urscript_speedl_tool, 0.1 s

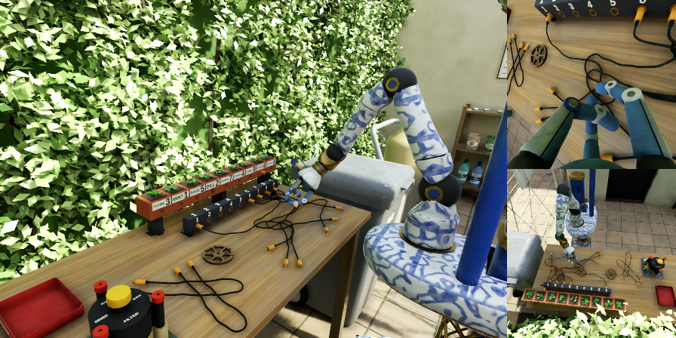R 156 493 1110, -67 73 -12, 58 62 52, 24, tips 0 29 102, 14 8 146, -14 8 146. Base. Camera 602, 1 32 95, 100 -4 0

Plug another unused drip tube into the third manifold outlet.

speedl(in_tool([-0.189, -0.110, 0.062, 0.26, -0.97, -0.79]), a=5)
rq_move(211)
set_thumb([0.000, 0.000, 0.000])
set_index([0.000, 0.000, 0.000])
set_middle([0.000, 0.000, 0.000])
set_base([0.000, 0.000, 0.00])
